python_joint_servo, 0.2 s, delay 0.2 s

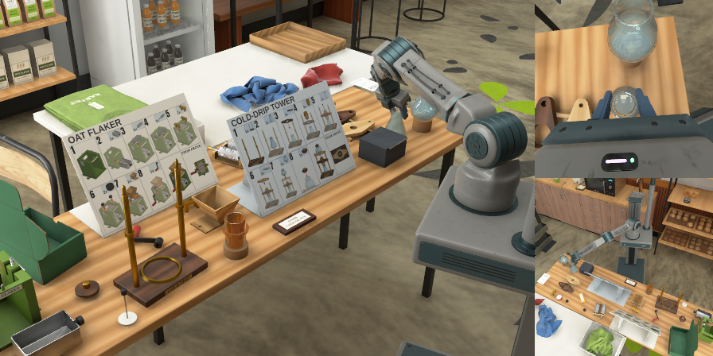R joints 32 75 -39 60 13 36 60, 449 -618 95, -17 -49 -85, -94 34 -1, 42. Torso joints 609. Base. Camera -81 1472 1119, 38 -76 -52, -89 -45 0
arm.servo_j([0.564, 1.311, -0.673, 1.052, 0.234, 0.635, 1.055])
arm.gripper.move(0.042)
torso.move(0.609)
base.move(0.000, 0.000, 0.000)

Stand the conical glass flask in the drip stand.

arm.servo_j([0.546, 1.194, -0.681, 1.130, 0.217, 0.661, 1.010])
arm.gripper.move(0.031)
